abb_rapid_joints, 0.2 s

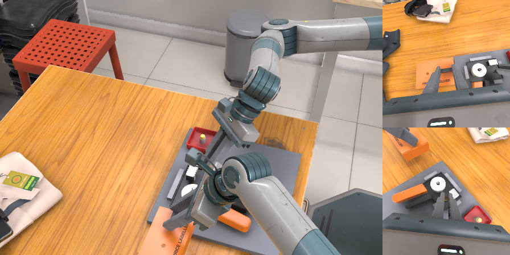R joints 82 -11 -75 93 -124 86 50, 545 308 81, 37 41 -83, 75 -66 0, 11. L joints -5 95 18 124 -102 70 42, 546 508 134, 58 4 -82, 6 -100 0, 35. Torso joints 519. Camera 283 1009 1006, 27 -63 -72, -93 -38 -2
T_ROB_R: MoveAbsJ [81.8,-11.2,-74.7,92.8,-124.1,85.8,50.0], vmax, fine, tool0;
T_ROB_R: g_MoveTo 11.3;
T_ROB_L: MoveAbsJ [-5.1,95.2,17.6,124.3,-102.0,70.3,42.2], vmax, fine, tool0;
T_ROB_L: g_MoveTo 34.9;
Set_torso [518.7];

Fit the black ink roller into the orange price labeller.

T_ROB_R: MoveAbsJ [81.4,-11.1,-75.1,92.9,-124.5,85.4,50.1], vmax, fine, tool0;
T_ROB_R: g_MoveTo 0.3;
T_ROB_L: MoveAbsJ [-5.1,95.2,17.6,124.3,-102.1,70.4,42.2], vmax, fine, tool0;
T_ROB_L: g_MoveTo 23.7;
